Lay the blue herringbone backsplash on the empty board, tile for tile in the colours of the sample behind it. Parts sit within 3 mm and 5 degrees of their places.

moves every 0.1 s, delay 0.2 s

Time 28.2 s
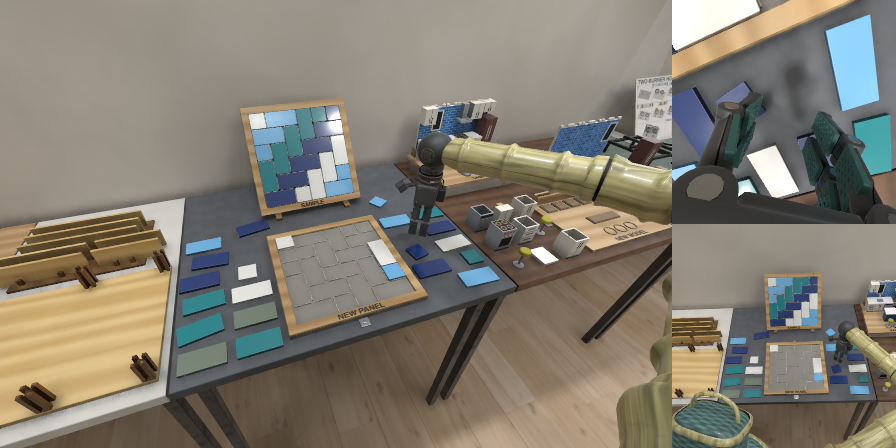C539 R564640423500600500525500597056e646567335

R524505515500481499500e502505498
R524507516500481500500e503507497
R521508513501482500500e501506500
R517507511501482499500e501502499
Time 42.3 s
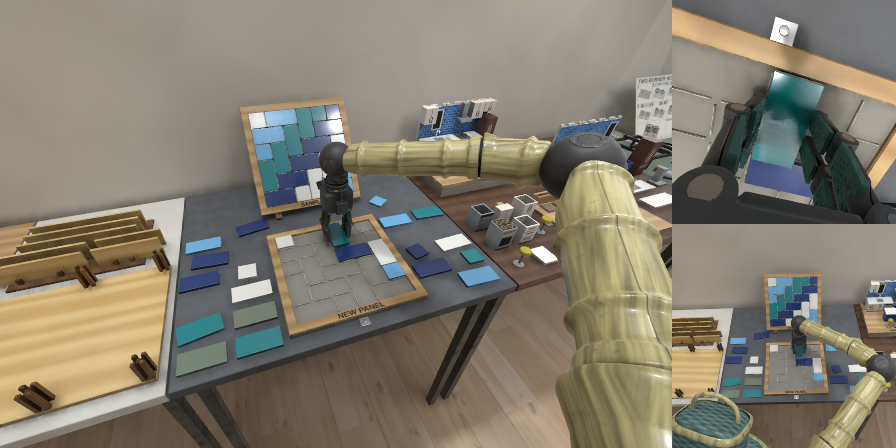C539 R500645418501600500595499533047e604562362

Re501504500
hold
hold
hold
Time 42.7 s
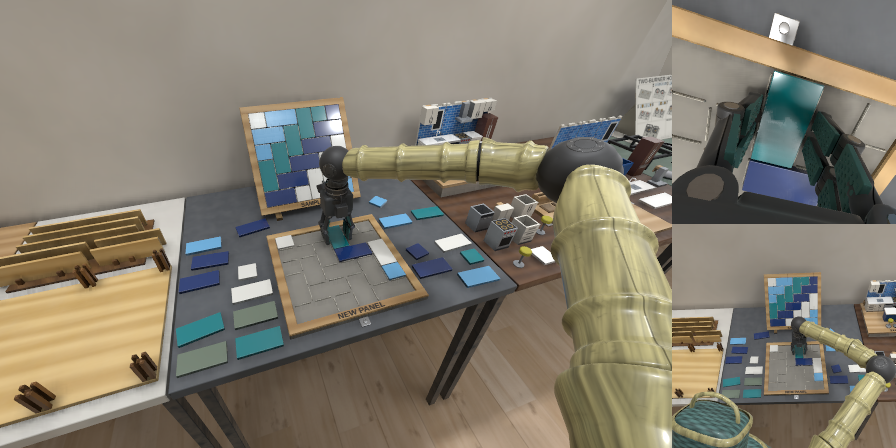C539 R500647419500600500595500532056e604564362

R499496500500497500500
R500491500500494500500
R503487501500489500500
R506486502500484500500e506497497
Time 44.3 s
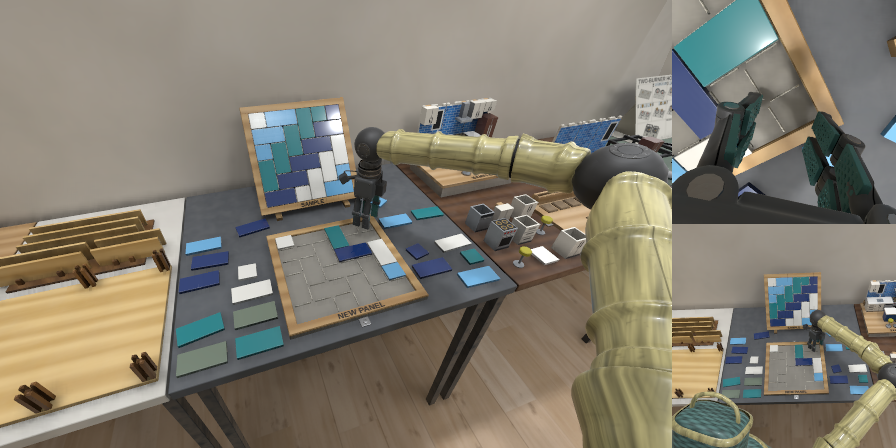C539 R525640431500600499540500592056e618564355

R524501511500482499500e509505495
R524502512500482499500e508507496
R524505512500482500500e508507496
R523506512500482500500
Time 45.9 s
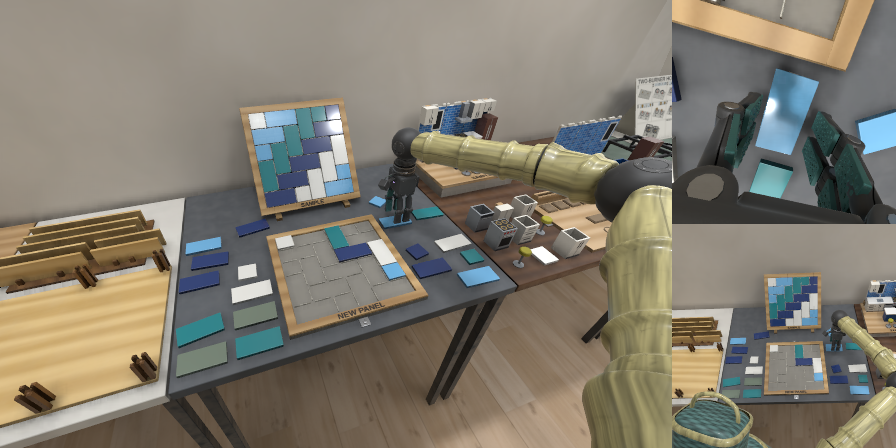C539 R549645443500600500471500596056e625568351

R500514499e500509501
R500508500e500502500
R499504499
hold
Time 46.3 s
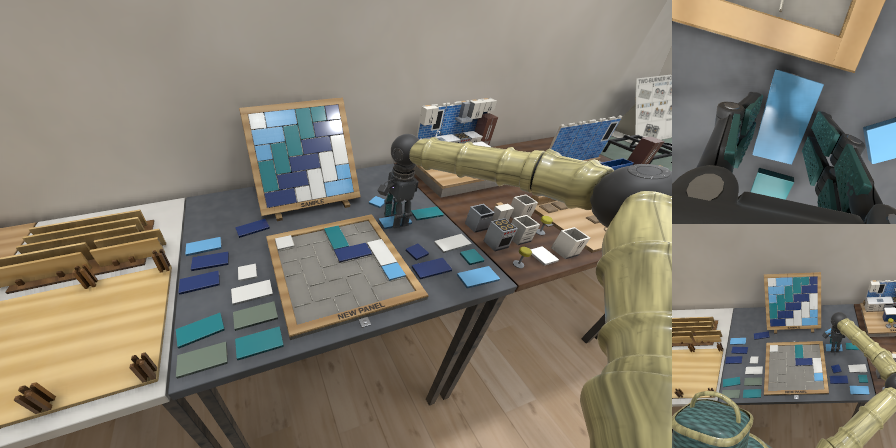C539 R549650443500600500471500596056e625571352

hold
R500499500500500500485
hold
hold
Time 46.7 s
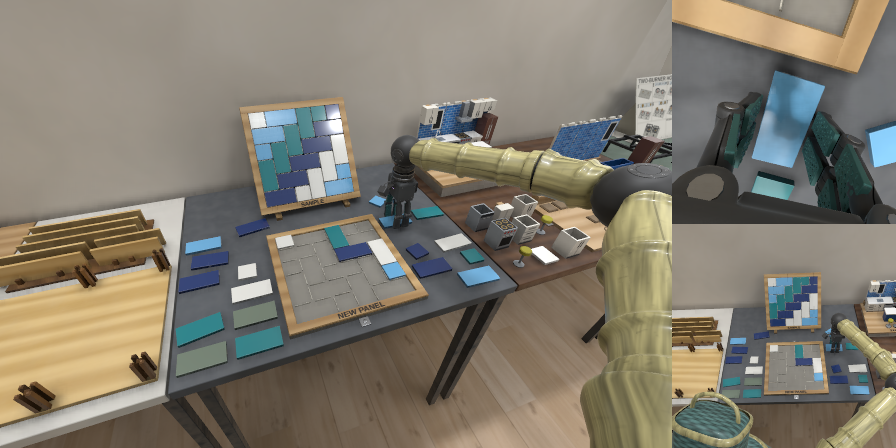C539 R549650443500600500471500596055e625571352

hold
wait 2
R499494500500500500490
R498487499
R493482497500499500500
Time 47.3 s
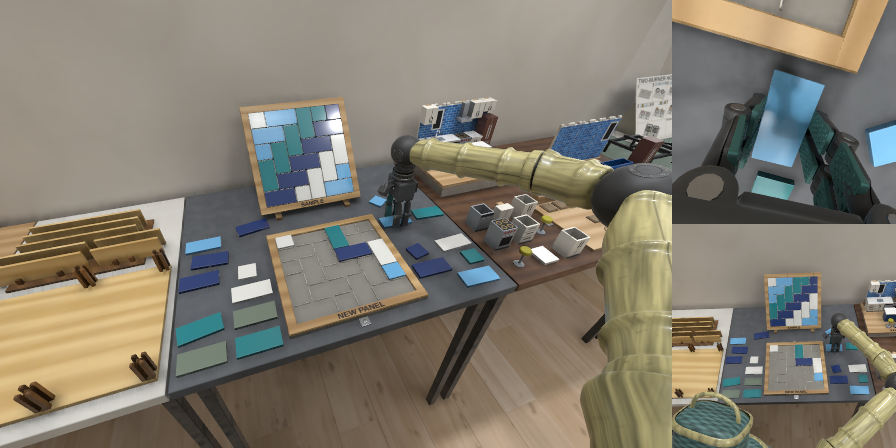C539 R549649443500600500471500596048e625570352

R486480495
R475482491e492495505
R464485488
R455491485500499500500
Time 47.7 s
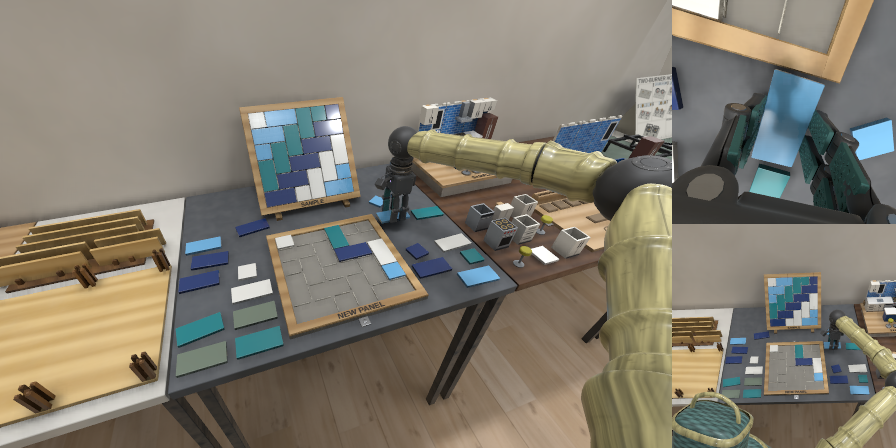C539 R543642441500600500470500595047e624567352

R449496483e477496513
R446499481e475501514
R447500482e473499514
R447499482500499500500e471498514
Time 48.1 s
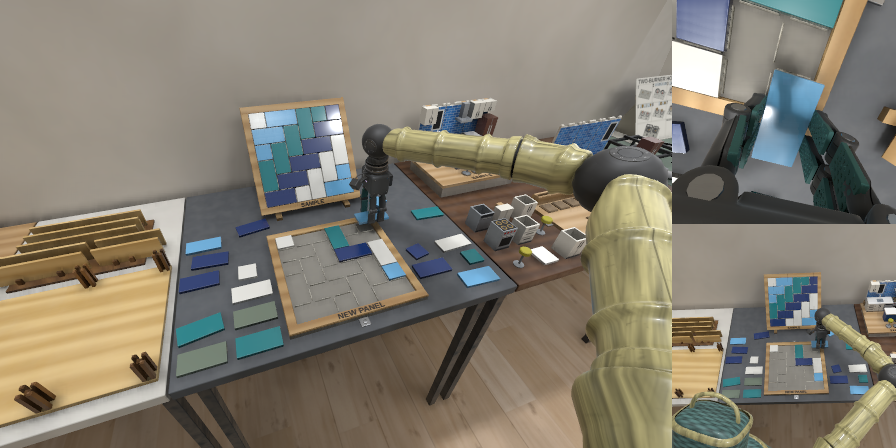C539 R522640433501600500469500595047e614565358

R447499482e470497513
R446501481e468498513
R448503482e468499512
R454505484e470502511
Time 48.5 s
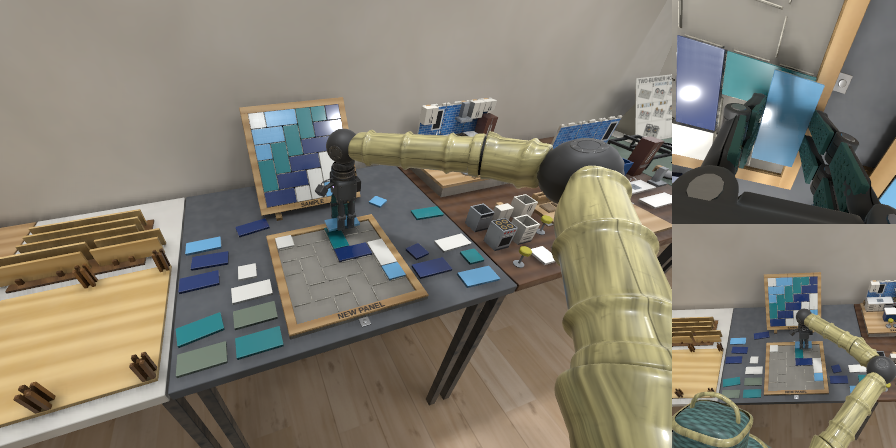C539 R499640425501600500469500595047e601564363

R462506487500499501500e474503509
R472505490e481502506
R483504493e488504504
R491502497e494502502
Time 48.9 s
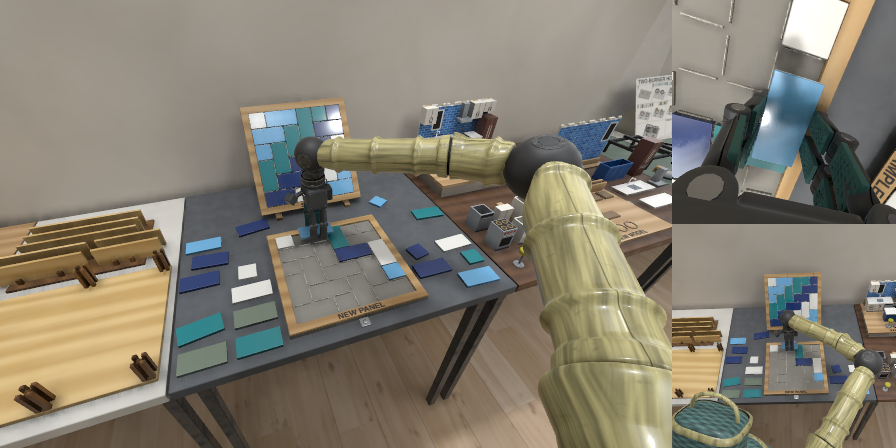C539 R482642419501600500468500595047e590565367

hold
hold
hold
R500504499
R501508499
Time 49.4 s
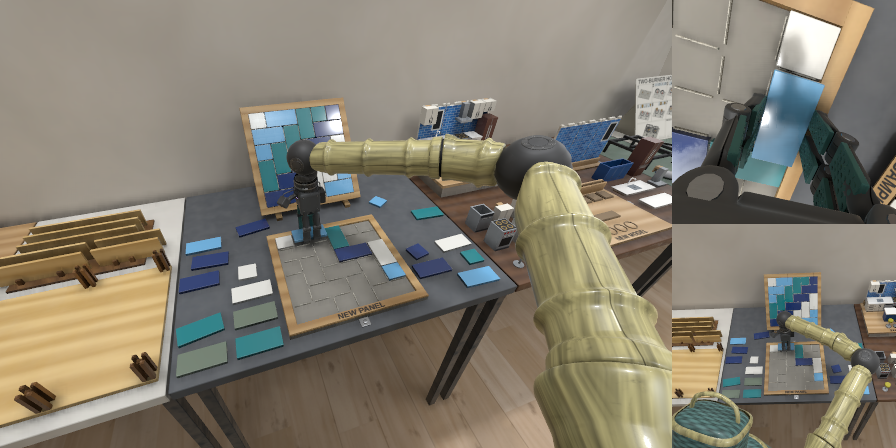C539 R480643419500600500468500595047e588566368

R501508500
R500506500500500500510
R500503499500500500508
hold
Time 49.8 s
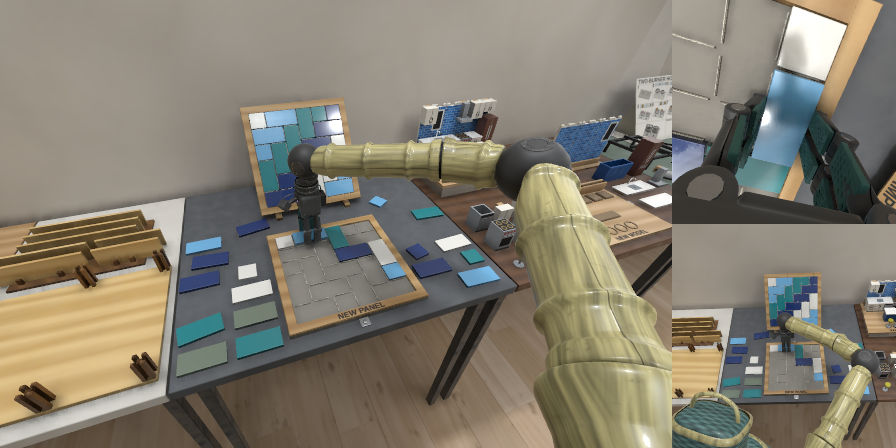C539 R480646419500600500468500595047e588567368

R500499500
hold
hold
hold
R499495500
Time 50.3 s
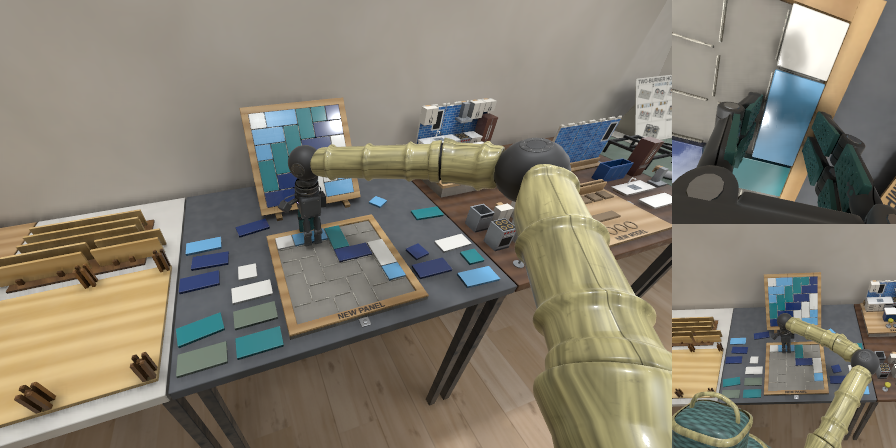C539 R480647419500600500468500595056e588567368

R501491500500500500497
R506488499e506496498
R514487497e513496496
R526487496500501500500e524495492
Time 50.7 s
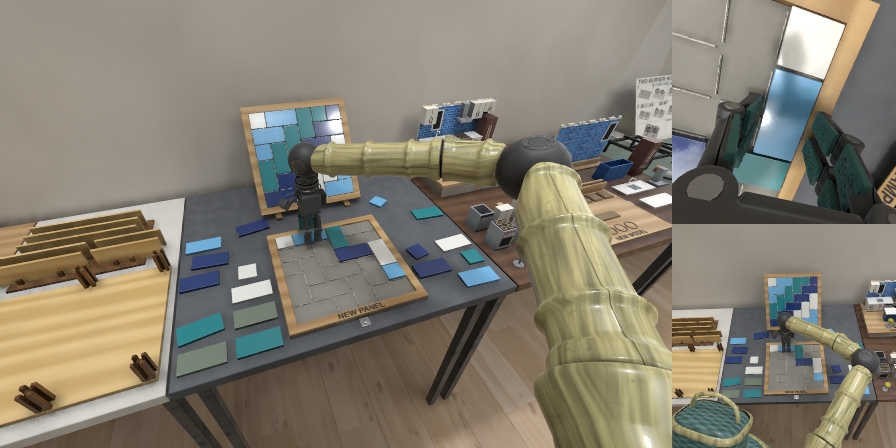C539 R482643418500600500468500595053e589565367

R536489494e534495488
R545494493e540498485
R551498492e545498481
R554500492e545501479
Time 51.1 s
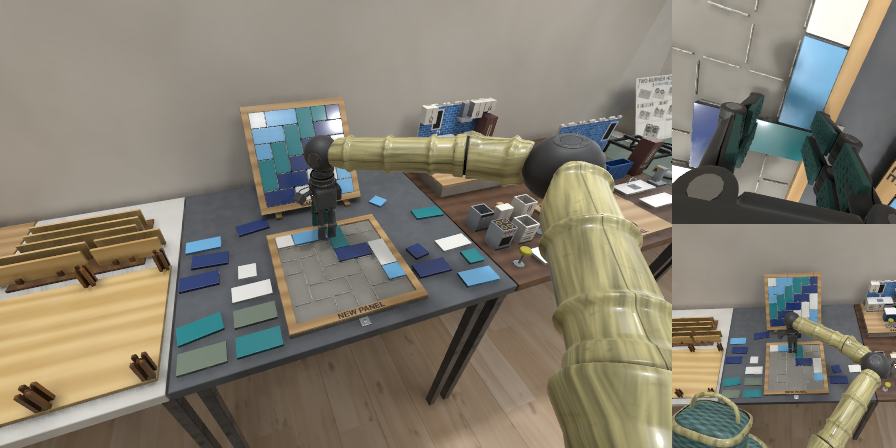C539 R496639416500600500468500595053e603563363

R555500492e545503477
R554499491e544502475
R553499491e541501474
R553500492e539502473
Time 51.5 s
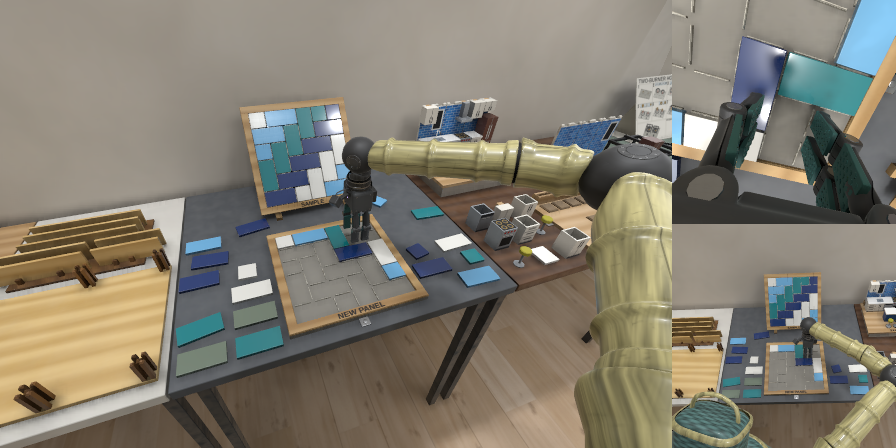C539 R520639413500600500468500595053e623564352

R554500492500501499500e537503472
R555500492e538505469
R554500491e536505468
R553499491e533505468
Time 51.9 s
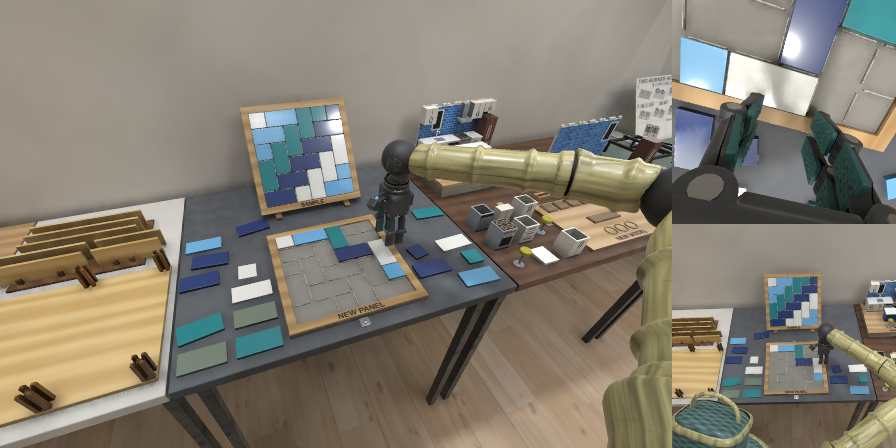C539 R544639410500600501469499595053e641565339

R553499492e532506467
R554499492e530505466
R553501492e527506467
R552503492e525508467
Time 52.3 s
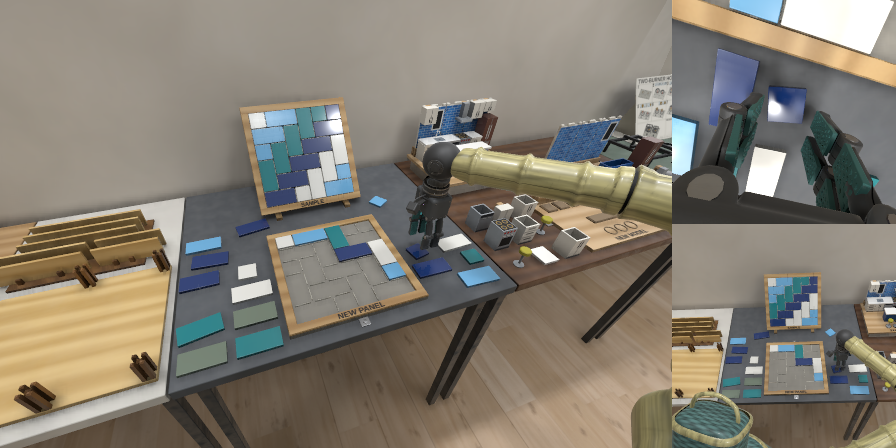C539 R567639407500600500469500595053e655568324

R551505492e524507466
R546508492499501499500e520508470
R538509494
R526508496
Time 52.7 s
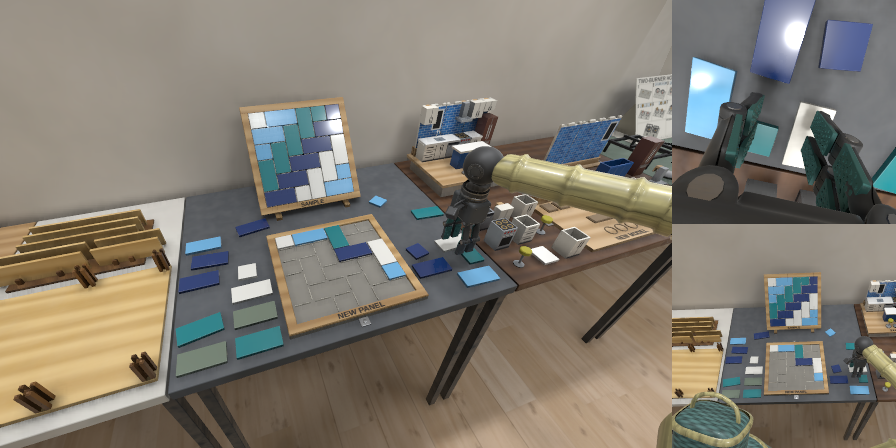C539 R589641404500600500470500595053e665571311

R516506497
R507503498
hold
hold
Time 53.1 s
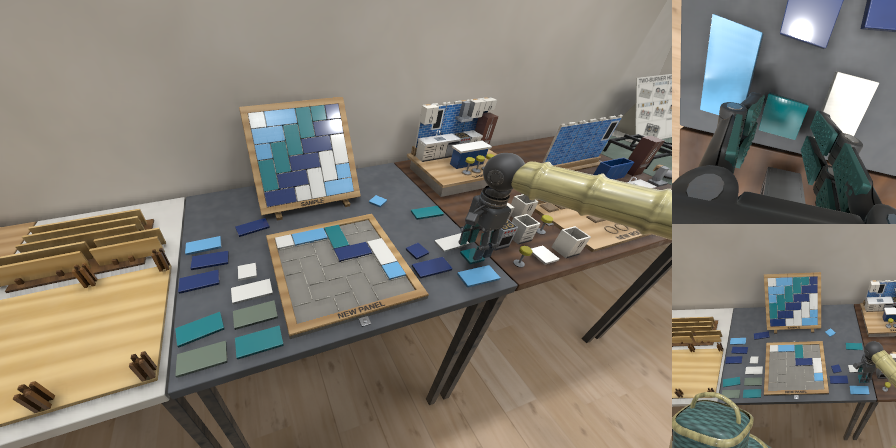C539 R598644402501600499470501595053e668572306

R499499500
hold
hold
R499499500
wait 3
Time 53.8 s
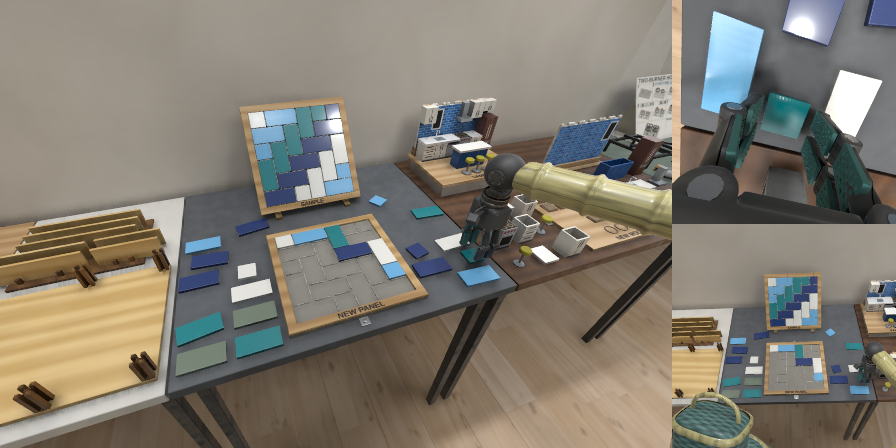C539 R598644402501600499470501595053e668572306

R499507500
R499514499
R499514499
R500509499
hold
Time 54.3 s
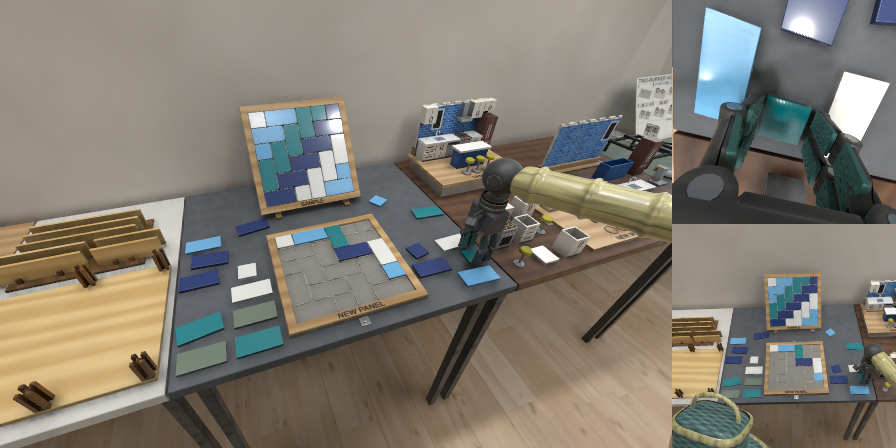C539 R598648402501600499470501595053e668573306

hold
R499499500501500500488
hold
hold
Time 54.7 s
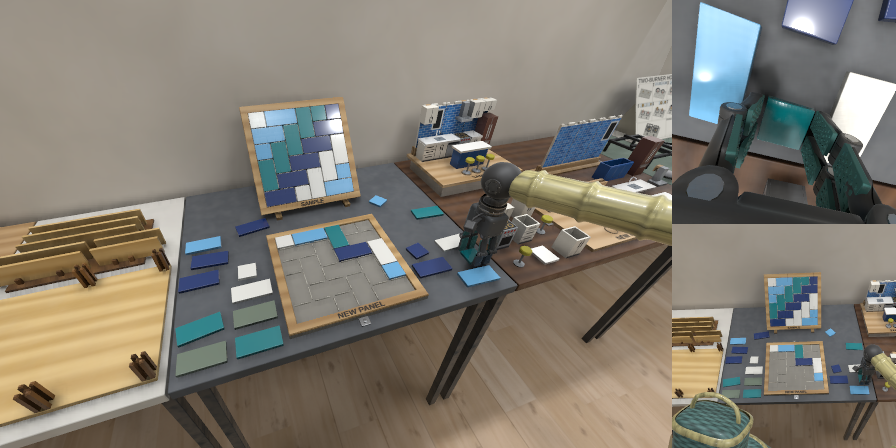C539 R598649402501600500470500595049e668573306

hold
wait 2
R499494500500500500490
R498487500
R493482501
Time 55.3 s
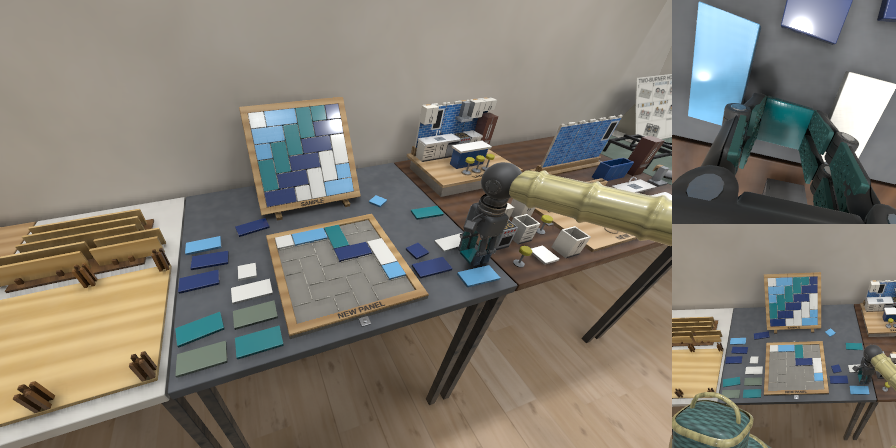C539 R598649402501600500470500595047e668573306

R486479504
R476481507
R466485510e486494523
R457491513e480496531
